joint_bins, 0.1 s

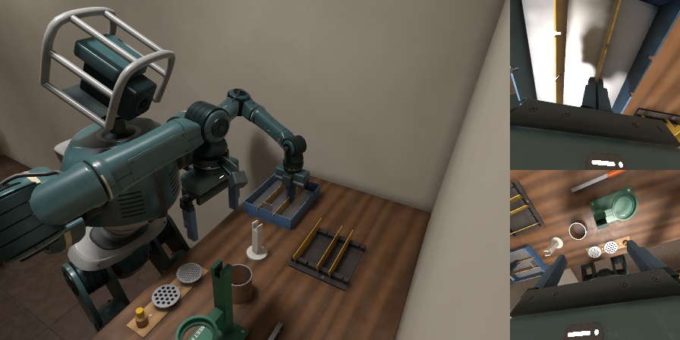R joints 123 19 -87 99 -57 98 -97, 352 -19 307, 0 0 -100, 0 -100 0, 110. L joints 81 110 -95 125 -95 77 110, 248 467 36, -1 -1 -100, 100 9 -1, 2. Torso joints 325. Base. Camera 739 -400 741, -51 69 -51, 80 60 1

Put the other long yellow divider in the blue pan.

128 128 128 128 128 128 128 255 128 128 128 128 128 128 128 55 128 128 128 128
